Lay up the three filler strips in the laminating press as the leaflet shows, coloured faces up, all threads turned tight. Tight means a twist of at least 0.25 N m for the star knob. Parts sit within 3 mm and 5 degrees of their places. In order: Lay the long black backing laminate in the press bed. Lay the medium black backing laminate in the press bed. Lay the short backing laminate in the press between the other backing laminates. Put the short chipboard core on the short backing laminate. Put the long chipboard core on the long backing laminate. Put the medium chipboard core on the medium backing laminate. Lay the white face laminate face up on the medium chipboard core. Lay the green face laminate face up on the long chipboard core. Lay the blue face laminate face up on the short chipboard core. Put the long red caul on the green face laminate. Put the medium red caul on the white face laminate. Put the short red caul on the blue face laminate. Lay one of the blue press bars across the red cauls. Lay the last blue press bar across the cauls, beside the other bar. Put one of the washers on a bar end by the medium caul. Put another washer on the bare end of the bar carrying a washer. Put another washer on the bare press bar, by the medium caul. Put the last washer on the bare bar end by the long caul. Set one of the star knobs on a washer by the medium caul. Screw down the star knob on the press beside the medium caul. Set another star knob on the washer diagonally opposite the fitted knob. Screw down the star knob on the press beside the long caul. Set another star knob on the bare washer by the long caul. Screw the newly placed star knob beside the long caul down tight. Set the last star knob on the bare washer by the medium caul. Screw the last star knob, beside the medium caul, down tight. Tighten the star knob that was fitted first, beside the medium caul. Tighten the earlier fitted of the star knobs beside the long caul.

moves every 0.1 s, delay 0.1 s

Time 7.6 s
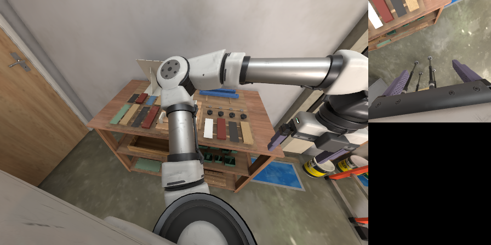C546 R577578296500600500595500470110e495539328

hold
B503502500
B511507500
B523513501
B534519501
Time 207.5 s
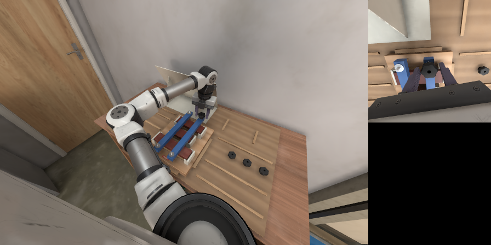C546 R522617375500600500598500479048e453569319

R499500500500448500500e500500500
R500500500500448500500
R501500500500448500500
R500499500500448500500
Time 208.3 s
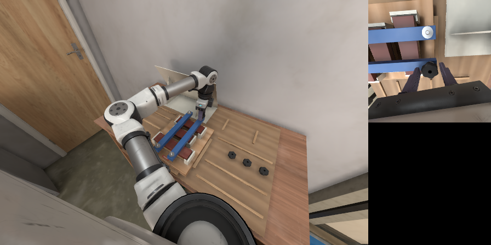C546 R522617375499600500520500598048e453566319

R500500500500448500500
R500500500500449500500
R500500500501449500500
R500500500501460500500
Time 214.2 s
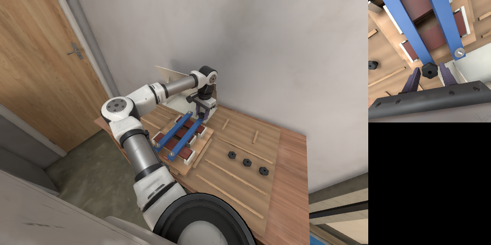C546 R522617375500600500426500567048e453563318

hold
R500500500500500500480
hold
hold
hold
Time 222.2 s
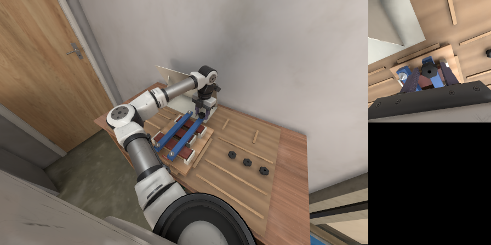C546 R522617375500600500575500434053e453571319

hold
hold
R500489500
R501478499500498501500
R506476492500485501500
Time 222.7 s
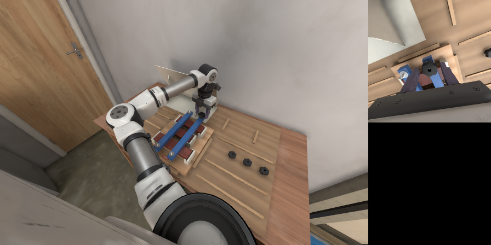C546 R522612375500600500576500435053e453568319

R512481485500470500500
R517489479500461500500e502475497
R520496475500457500500e502473496
R520501473500455500500
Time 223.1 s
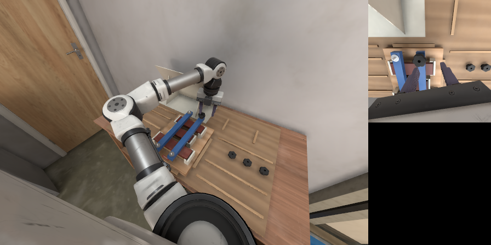C546 R529607366499600500599501483053e454559319

R521503473500454499500
R521505474499454500500
R520506473499455500500
R520507474500455500500e507497504
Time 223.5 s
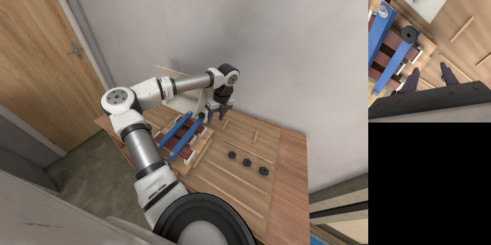C546 R538609355499600500587501549053e457554319

R520508474500454500500
R520509474500454499500
R520510474500455500500
R520511475500455500500
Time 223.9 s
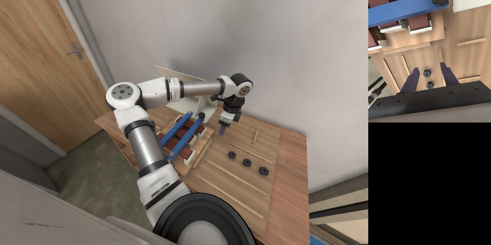C546 R547613344499600500536501593053e461551321

R519513476500455500500
R518514476500455500500e514496506
R518515477500455500500e513499507
R515516481501459500500e514501507
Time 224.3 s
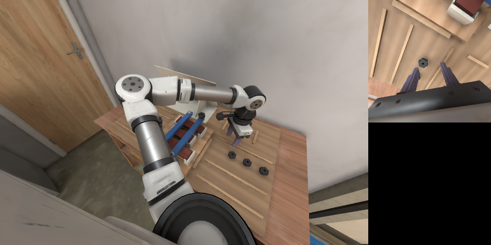C546 R556619333499600499469500595053e468548323

R512516485501465500500e510512509
R508514491500474499500e505516508
R503511495500483499500
R501505498500492500500
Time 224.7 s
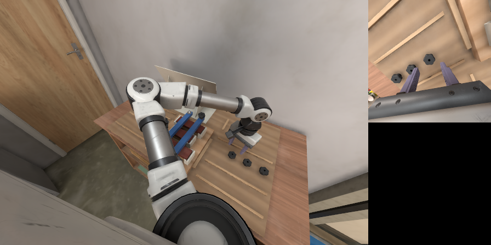C546 R559625329500600500434500575053e471552326

hold
hold
hold
R499508500
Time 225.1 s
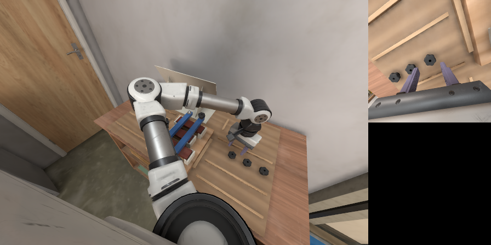C546 R560626329499600500433500574053e471552326

R499517500500500499500
R499523501
R499524501
R500522500
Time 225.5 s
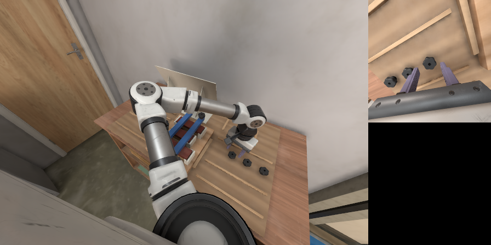C546 R559635329500600500433500574053e471556327

R500519500
R500514500
R500509500
R500505500
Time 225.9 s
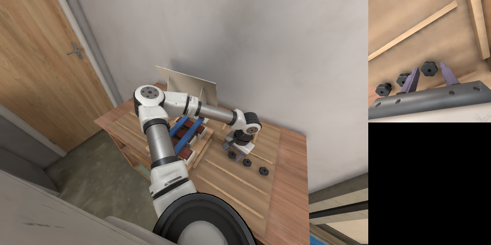C546 R559641329500600500433500574053e472559329

hold
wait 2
R500499500500500500475
hold
hold
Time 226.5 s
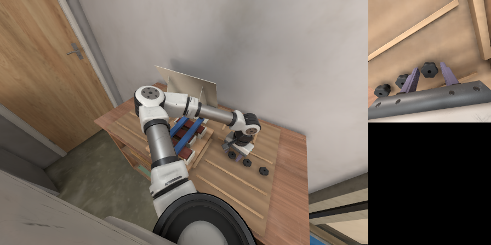C546 R559641329500600500433500574053e472560329

hold
hold
hold
hold
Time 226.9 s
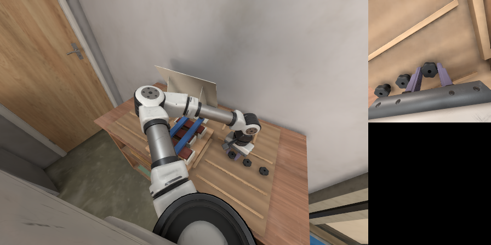C546 R559641329500600500433500574037e472560329

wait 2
R500491500
R499481500501499501500
R494473500501493501500
R487468500500484500500
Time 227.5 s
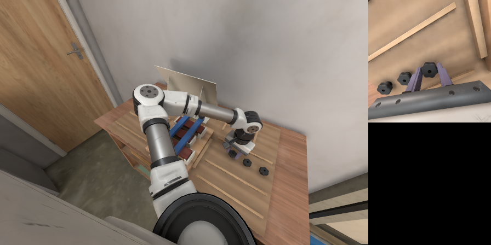C546 R559636329500600501431499573037e471555327

R472470500500471500500
R459476500500460500500e459486473
R453480500499455500500e452501470
R451482500499454500500e453499465
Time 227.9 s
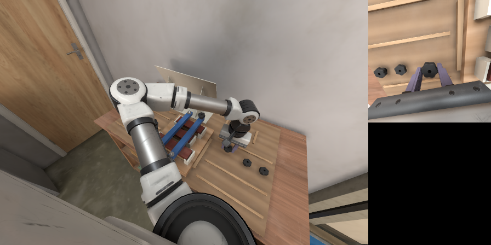C546 R545624329500600501405500532037e455550316

R451484501500454500500e458490459
R451484500500454501500e460500460
R450485500500454501500e461505458
R450486501500454500500
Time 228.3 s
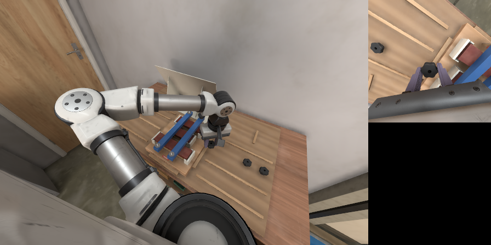C546 R523616329500600501407500463037e436549297

R450486501500455500500
R451486500499455500500e475502454
R450486501499454500500e478507456
R450487501500454500500e484498454
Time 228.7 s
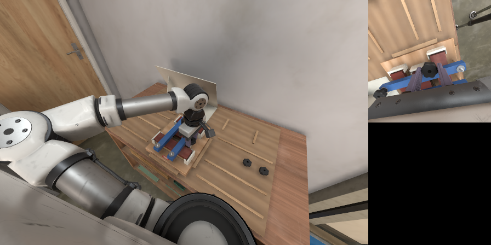C546 R501610328501600500452501412037e425549276

R450487500500454501500e490489454
R451488500500455501500
R455490501500459500500
R461492501500465500500
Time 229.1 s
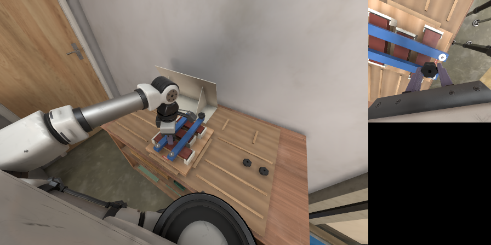C546 R480605328500600501519501402037e422544257

R471495500500474500500e498503483
R481498500500483501500e494515493
R491500501500492500500e496512499
Re499504501
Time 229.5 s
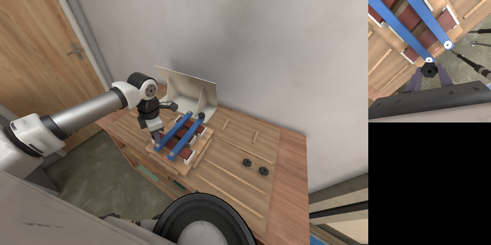C546 R468603328500600501552501414037e421547251

R500500500
hold
R500501500
R500507500499500501500
R500514500
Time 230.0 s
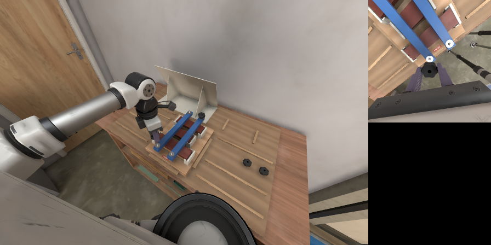C546 R468603328500600501552500415037e421547252

R500517500
R500516500
R500512499
R500509500
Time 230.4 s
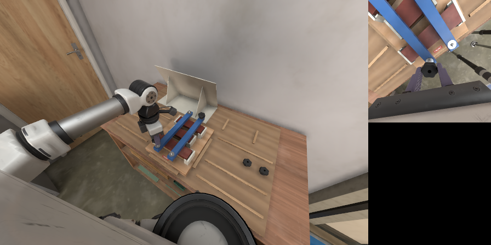C546 R468610328499600500552500415037e420550253

hold
hold
hold
R500501500
hold
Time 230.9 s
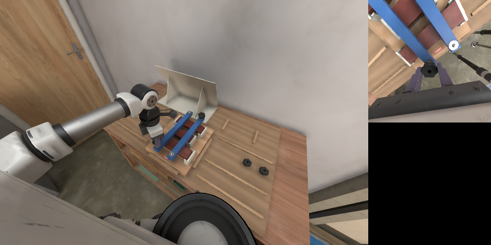C546 R468612328499600500552500415037e420550253

R501503500
R500505500
R500506500
R500505500
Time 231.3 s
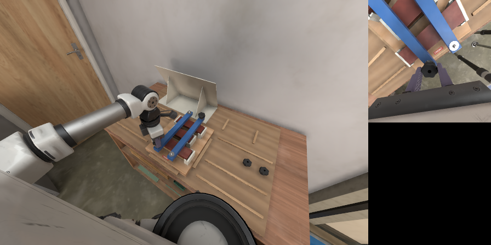C546 R468614328499600500552500415037e420551253

R500504500
R500503500
hold
hold
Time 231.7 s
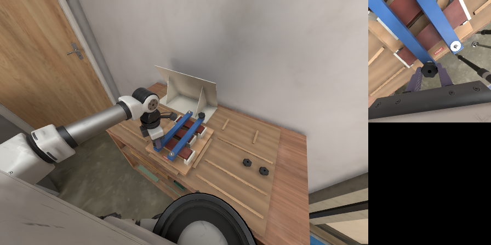C546 R468615328499600500552500415037e420551253

R500500500500522500500
R500500500500545499500e495518501
R500500500500553499500
R500500500500553500500
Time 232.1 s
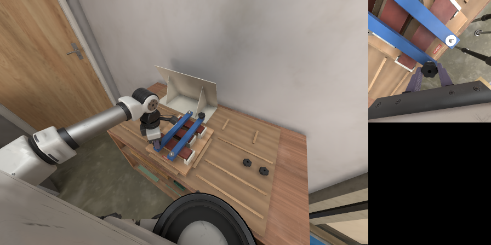C546 R468615328499600500512500401037e418557254

R500500500499553500500
R500500500499554499500
R500500500499554500500
R500500500499553500500e498517505
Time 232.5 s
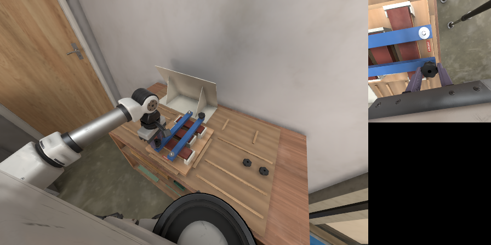C546 R468615328500600500436500423037e417563255

R500500499499553500500
R500500499499554500500
R500500499499554500500
R500500499499553500500e500500501
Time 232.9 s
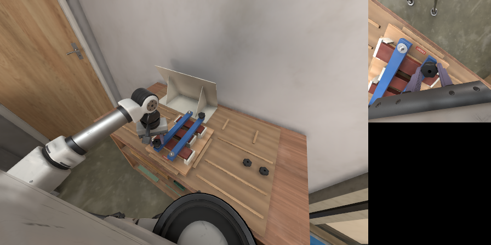C546 R468615328500600500400500493037e416570256

R500501499499553500500e501493500
R500501499499554500500
R500501500499554500500
R500501500499554500500e500498501
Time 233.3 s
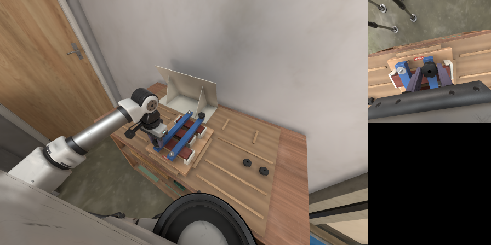C546 R468615328500600500426500567037e416570256

R500501500499553500500e500492499
R500501500499553501500
R500501500499554501500
R500501500499554500500e500499501
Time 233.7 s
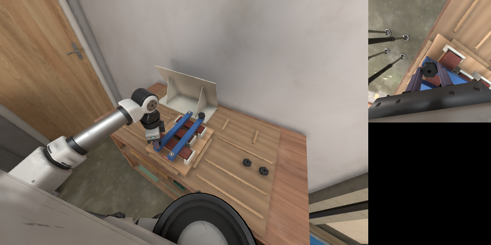C546 R468616328500600500498500600037e416570256

R500501500499553500500e500491498
R500501500499553500500
R500501500499554500500
R500501500499554500500e500499501
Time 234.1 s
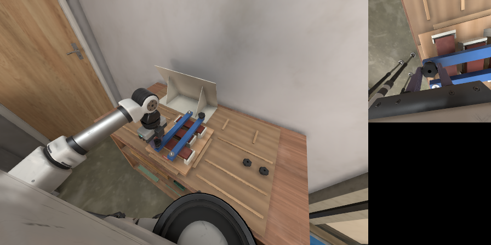C546 R468615328500600500571500571037e416570256

R500501500499554500500e500490498
R500501500499554500500
R500501500499553500500
R500501500499550500500
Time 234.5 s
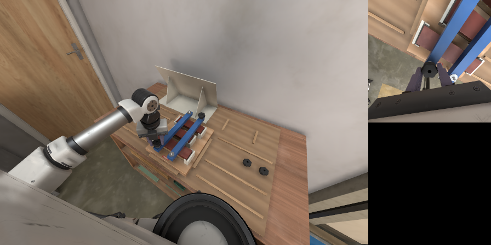C546 R468616328500600500600500497037e416570256

R500501500499531500500
R500501500499511500500
hold
hold
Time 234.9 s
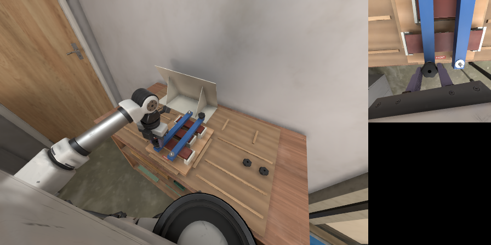C546 R468616328500600500592500460037e416572257

R500501500500500500511
hold
hold
hold
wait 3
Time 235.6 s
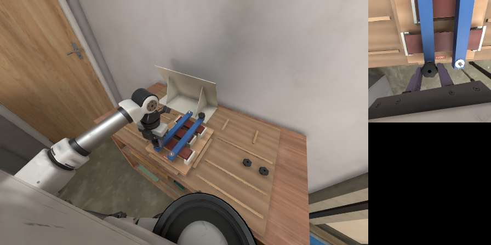C546 R468616328500600500592500460048e416572257

hold
R500499500500496500500
R500499500500477500500
R500500500500457500500
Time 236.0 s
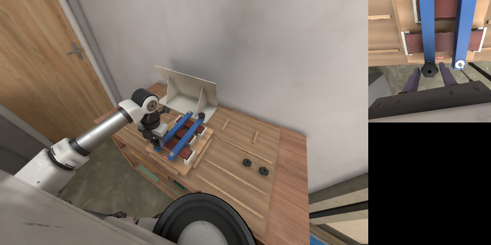C546 R468616328500600500597500474048e416571256

R500500500500447501500
R500500500500445501500
R500500500501446500500
R500500500501446500500
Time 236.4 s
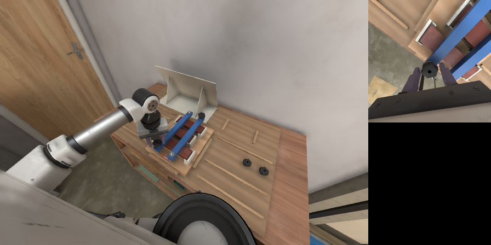C546 R468616328499600500586501552048e417566255

R500500500500446500500
R500500500500445500500
R500500500500445500500
R500500500501446500500
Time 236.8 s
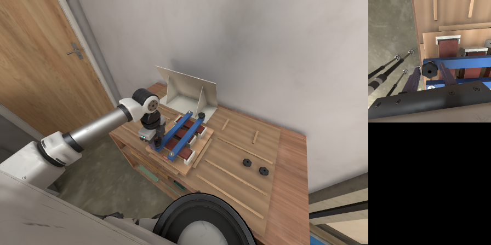C546 R468616328499600499520501598048e418559255

R500500500501446500500
R500500500500446500500
R500500500500446500500
R500500500501446500500
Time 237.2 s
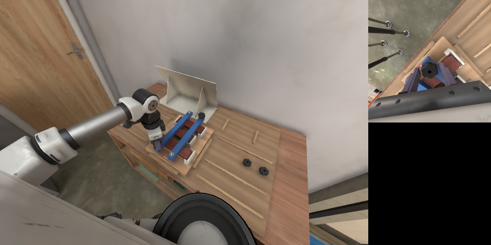C546 R468616328499600499442500581048e419552253

R500500500501445500500
R500500500500445500500e501496499
R500500500500446500500
R500500500500446500500e500500500
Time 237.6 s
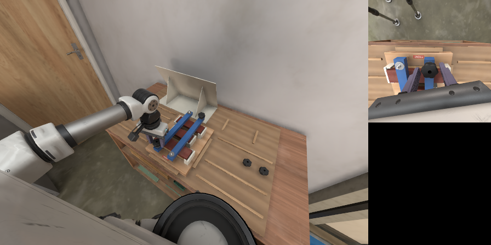C546 R468616328500600500401500513048e421548253

R500499500500446500500e499504501
R500500500501446500500
R500500500501446501500e500501500
R500500500500445501500e499502501
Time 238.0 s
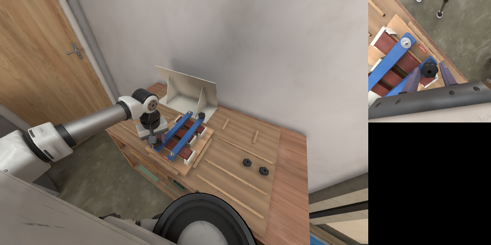C546 R468616328499600500423500436048e420548252

R500500500500445500500e499504501
R500500500500446500500e499503500
R500500500500446500500
R500500500500446500500e500500500
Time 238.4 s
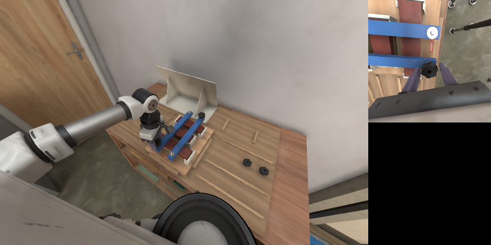C546 R468616328500600500495500400048e421548253

R500500500500446500500e499502500
R500500500500449500500
R500500500500468501500
R500500500500489500500
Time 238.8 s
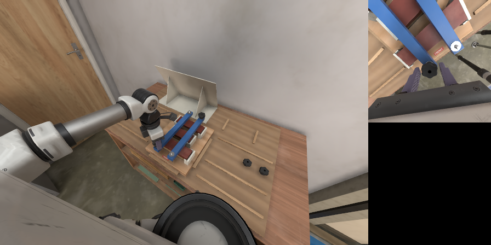C546 R468616328499600500559500419048e421545253

hold
R500500500500500500480
hold
hold
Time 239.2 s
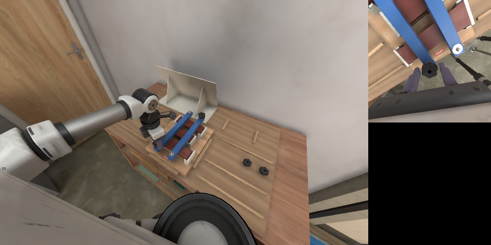C546 R468616328500600500560500420048e422545252

hold
hold
hold
R500500500500504500500
